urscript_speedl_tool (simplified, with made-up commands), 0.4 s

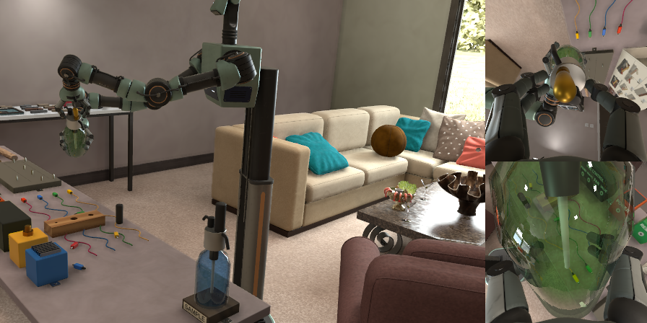R -659 488 1885, 12 73 -67, -97 -4 -22, 66, tips 0 -43 144, 12 38 146, -12 41 146. L -637 341 1815, -15 82 56, -88 14 -45, 56, tips 0 38 145, 12 -36 147, -12 -34 147. Base. Camera 720, 2 26 97, 100 -7 0

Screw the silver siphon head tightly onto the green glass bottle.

right: speedl(in_tool([0.000, 0.003, 0.000, -0.17, 0.01, 0.04]), a=5)
right: rq_move(151)
right: set_thumb([0.000, 0.000, 0.000])
right: set_index([0.000, 0.000, 0.000])
right: set_middle([0.000, 0.000, 0.000])
left: speedl(in_tool([-0.001, 0.000, -0.093, 0.01, -0.02, -2.04]), a=5)
left: rq_move(113)
left: set_thumb([0.000, 0.007, 0.000])
left: set_index([0.000, -0.007, 0.000])
left: set_middle([0.000, -0.009, 0.000])
set_base([0.000, 0.000, 0.000])
